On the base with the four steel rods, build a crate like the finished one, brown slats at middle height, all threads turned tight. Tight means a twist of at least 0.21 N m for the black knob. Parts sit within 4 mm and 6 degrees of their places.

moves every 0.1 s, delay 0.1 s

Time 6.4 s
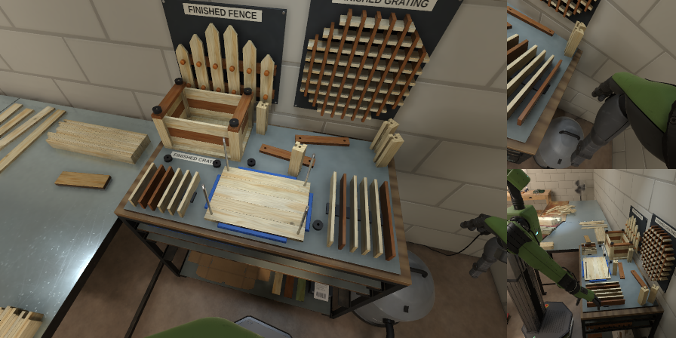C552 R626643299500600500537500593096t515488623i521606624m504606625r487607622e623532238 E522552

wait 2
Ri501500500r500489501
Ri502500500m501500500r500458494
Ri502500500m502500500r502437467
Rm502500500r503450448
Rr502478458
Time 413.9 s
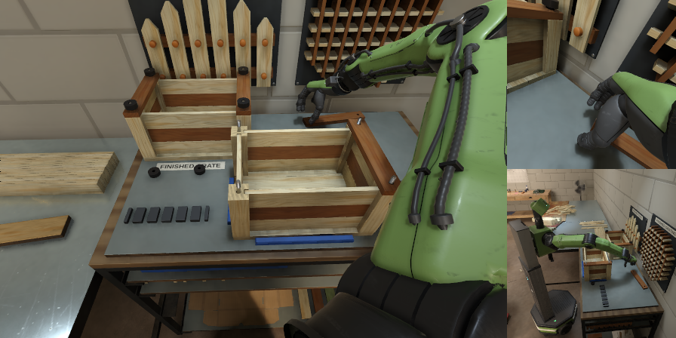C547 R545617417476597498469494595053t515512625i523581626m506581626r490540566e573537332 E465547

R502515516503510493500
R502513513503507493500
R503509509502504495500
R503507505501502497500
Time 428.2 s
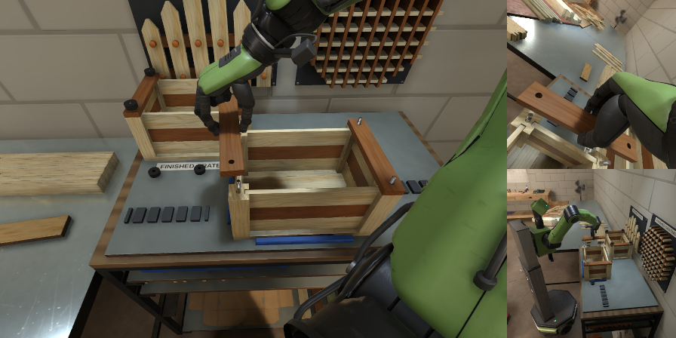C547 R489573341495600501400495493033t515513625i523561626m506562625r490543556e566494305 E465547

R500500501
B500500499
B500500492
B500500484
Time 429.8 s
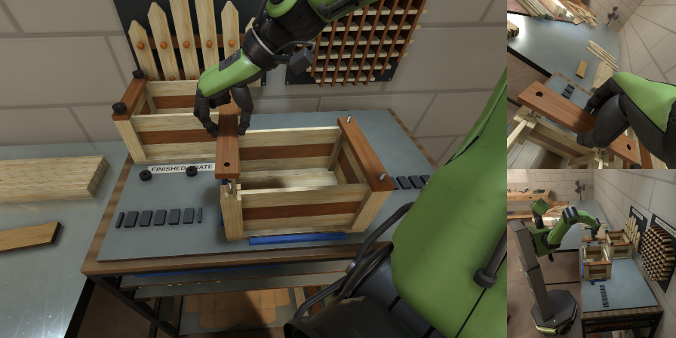C547 R488576342493600501400493495033t516513625i523561626m506562625r490543556e566495306 E465547

R500511499
R500507499
R500504500
hold
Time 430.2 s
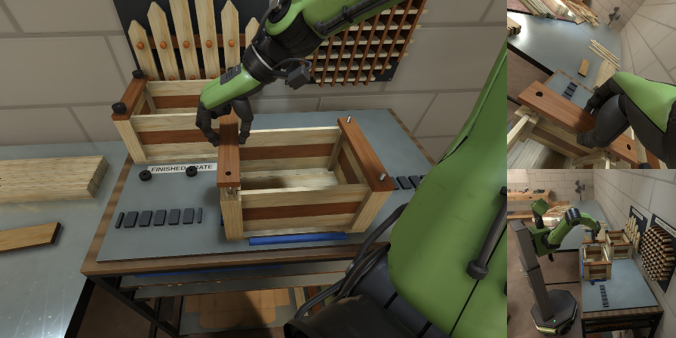C547 R488581342493600501400493495033t516513625i523561626m506562625r490543556e566497309 E465547

Rt501517498
hold
hold
R500501499500499499500
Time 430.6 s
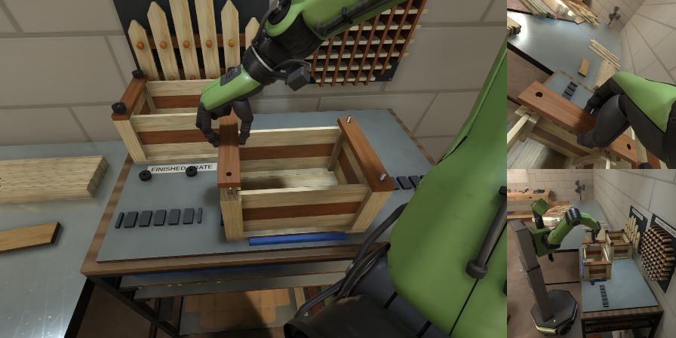C547 R488581342493600501400493495033t516513625i523561626m506562625r490543556e566497309 E465547

R500503499
R500505499
R500506500
R500506500
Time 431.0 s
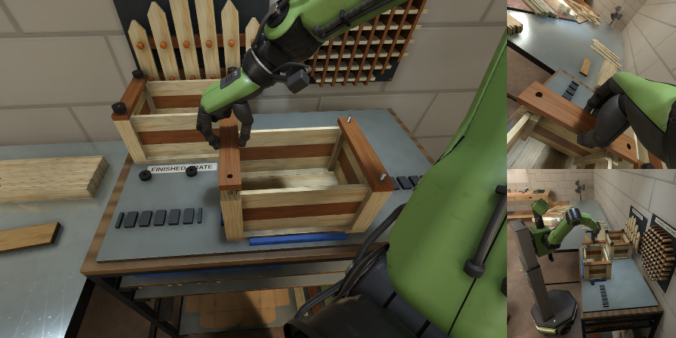C547 R488582341494600501400494494033t516513625i523561626m506562625r490543556e565498310 E465547

R500506500
R500506500
R500506499
R500505499
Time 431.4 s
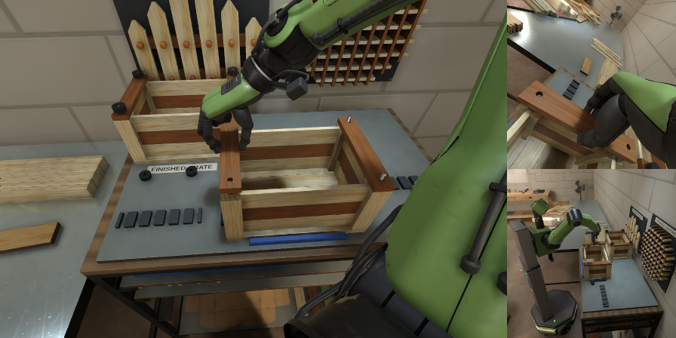C547 R488585341494600501400494494033t516513625i523561626m506562625r490543556e565499312 E465547

R500504500
R499503499501500500500
R499502499
R500501499
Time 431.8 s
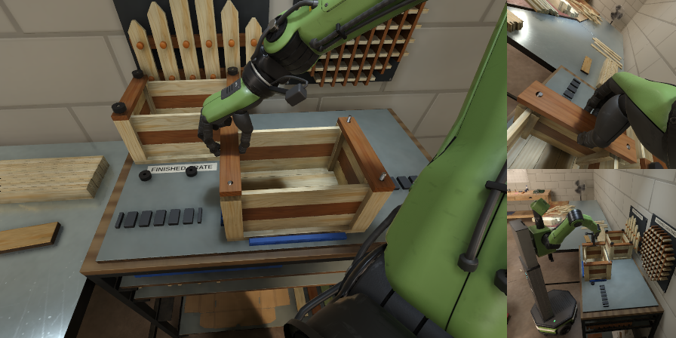C547 R488587341494600502400494494033t516513625i523561626m506562625r490543556e565499312 E465547

R501502499499500500500
R501502500
R501502500499500500500
R500503500500500500500
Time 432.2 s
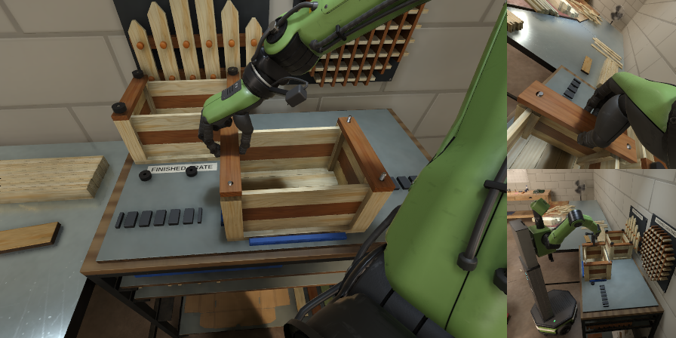C547 R488587341494600500400494494033t516514625i523561626m506562625r490543556e565500313 E465547

R500503501501500500500
R499504500
R499505499501500501500
R500505499
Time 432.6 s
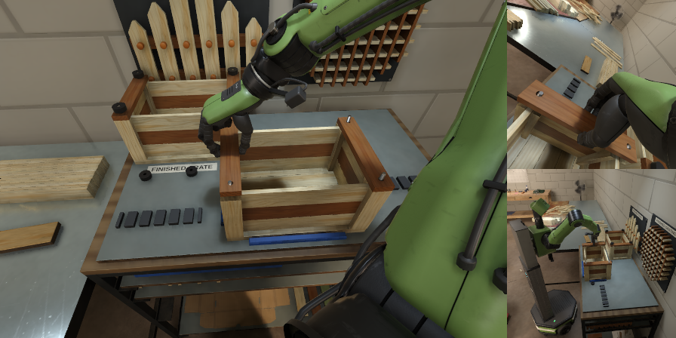C547 R487587341493600502400493494033t515513625i523561626m506562625r490543556e565500313 E465547

R500505499499499500500e500502503
R500505500
hold
R500502501500500500500
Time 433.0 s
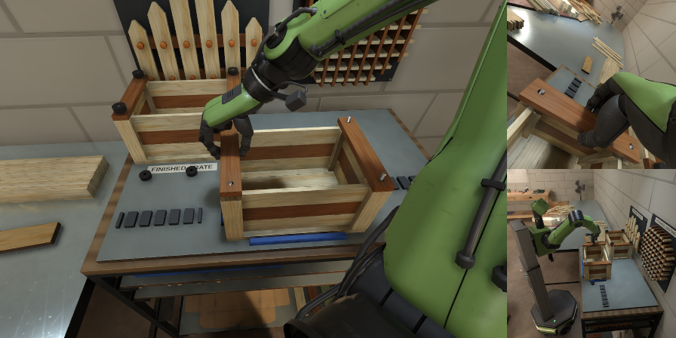C547 R488588341493600501400494493033t516514625i523561626m506562625r490543556e565500314 E465547

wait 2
R500500501
R499498501501500500500
R499498500
hold
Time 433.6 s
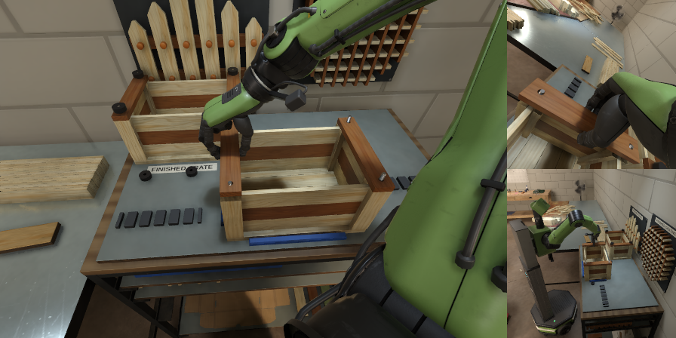C547 R488588341494600502400494494033t516514625i523561626m506562625r490543556e564500313 E465547

R500500499499500500500
R501501500498500500500
R501501501
R500501501
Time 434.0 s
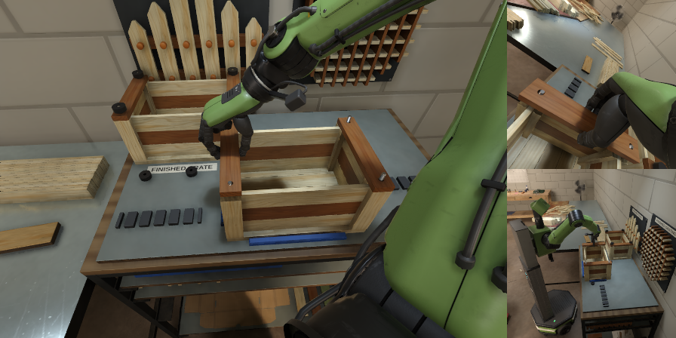C547 R488588341494600501400494494033t516514625i523561626m506562625r490543556e565500313 E465547

R499501500501500500500
R499502500502500501500
hold
R500501499500500500500t500517498i499489496
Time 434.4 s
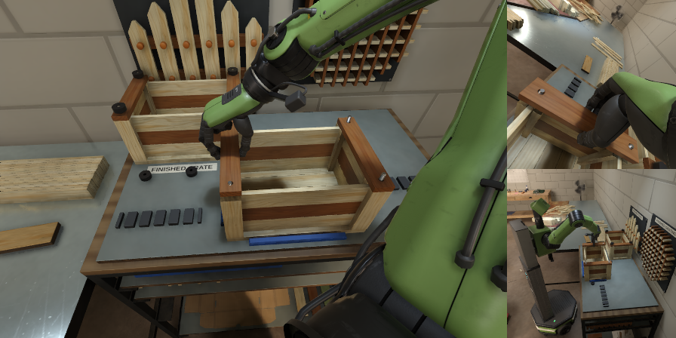C547 R488589341493600502400493494033t516514625i523561626m506562626r490543556e565501314 E465547

R500501498499500499500
R501501499498500499500
hold
R501500501
